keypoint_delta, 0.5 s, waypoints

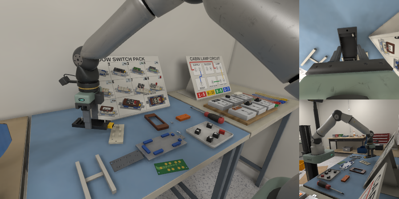R -194 287 489, 0 100 0, 6 0 100, 49. Camera 346, 2 36 93, 100 -6 0

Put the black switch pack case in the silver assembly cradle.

R685500470532499513474500488
